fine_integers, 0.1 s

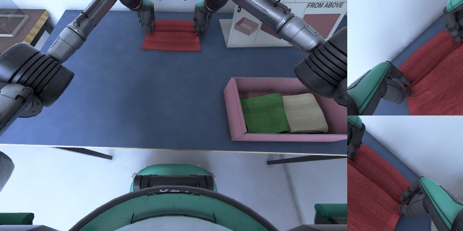R 747 -102 19, 2 6 -100, 99 11 3, 7, tips 15 31 125, 22 52 126, 4 54 126, -12 47 121, -28 49 109. L 753 97 18, 1 -5 -100, -98 20 -2, 7, tips 15 -30 125, 21 -52 126, 4 -51 126, -12 -48 122, -27 -49 109. Base. Head 0 52. Camera 174 0 388, 41 0 -91, 0 -100 0
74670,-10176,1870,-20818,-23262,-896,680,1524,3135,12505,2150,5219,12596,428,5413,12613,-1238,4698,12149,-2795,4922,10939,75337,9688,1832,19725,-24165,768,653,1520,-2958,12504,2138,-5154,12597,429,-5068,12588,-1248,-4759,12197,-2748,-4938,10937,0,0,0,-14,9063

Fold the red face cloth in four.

74691,-10330,1970,-20827,-23264,-865,0,1720,5769,11550,1943,3817,11977,429,4701,12207,-1236,4731,12170,-2768,4943,10936,75303,9792,1831,19728,-24138,700,0,1570,-4358,12154,2040,-4453,12296,428,-4868,12387,-1244,-4806,12171,-2746,-4956,10934,-20,-4,1,-11,9062
